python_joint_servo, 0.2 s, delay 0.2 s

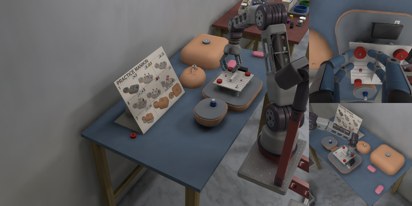R joints 46 29 94 8 65 126, 709 -368 119, -2 19 -98, -100 -7 0, 33, tips 19 -24 147, 18 25 147, -18 25 147, -18 -25 146. Torso joints 311. Base. Camera 129 1196 1108, 47 -65 -60, -83 -55 -5
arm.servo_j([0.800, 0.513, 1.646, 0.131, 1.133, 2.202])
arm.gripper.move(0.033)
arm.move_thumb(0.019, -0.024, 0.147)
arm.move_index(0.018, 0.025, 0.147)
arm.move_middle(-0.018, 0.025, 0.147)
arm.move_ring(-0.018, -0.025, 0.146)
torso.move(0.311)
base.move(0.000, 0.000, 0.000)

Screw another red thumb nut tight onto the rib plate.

arm.gripper.move(0.012)
arm.move_thumb(0.018, -0.018, 0.146)
arm.move_index(0.018, 0.017, 0.146)
arm.move_middle(-0.018, 0.014, 0.146)
arm.move_ring(-0.018, -0.015, 0.146)
